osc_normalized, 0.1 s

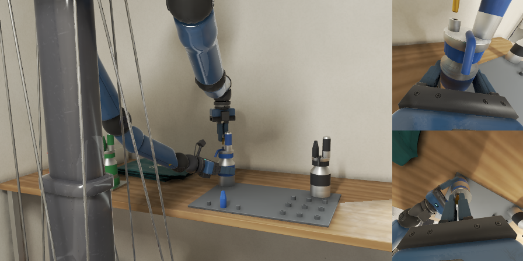R 666 3 1040, 0 0 -100, 68 -73 0, 11. L 657 -15 915, 83 -49 -26, -51 -86 0, 71. Base. Camera -775 -730 1338, 85 51 -16, 51 -86 -3

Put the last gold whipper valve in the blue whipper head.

[0.000, -0.001, -0.011, 0.000, 0.000, 0.000, 0.88, 0.000, 0.000, 0.000, 0.000, 0.000, 0.000, -0.27, 0.000, 0.000, 0.000]
